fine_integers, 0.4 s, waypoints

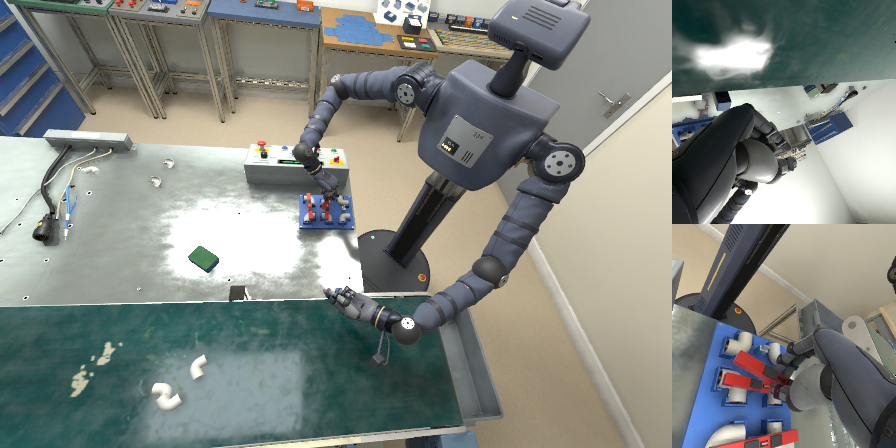R 294 -325 105, 5 12 -99, -43 90 8, 11, tips 15 33 124, 24 58 126, 6 59 125, -10 42 56, -22 41 52. L 648 -6 266, 22 -91 35, -1 36 93, 0, tips 15 -36 125, 16 -58 126, 7 -44 74, -10 -40 66, -21 -40 59. Base. Camera 899 121 1011, -48 -30 -83, -67 73 13
29379,-32501,10461,-6662,29850,1573,1059,1474,3315,12434,2425,5831,12556,644,5916,12529,-1024,4166,5627,-2162,4085,5177,64830,-624,26616,12015,1916,1415,0,1489,-3616,12487,1599,-5792,12579,660,-4374,7402,-991,-3993,6605,-2110,-3952,5914,0,0,0

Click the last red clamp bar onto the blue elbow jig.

24893,-26967,9263,-12127,28994,38,0,1694,5356,11691,2206,4766,12161,536,4934,12114,-1034,4276,5560,-2140,4134,5128,64797,-580,26635,12066,1852,1465,0,1486,-3627,12486,1540,-5705,12585,660,-4377,7414,-997,-3984,6604,-2082,-3955,5920,-9,-4,-5
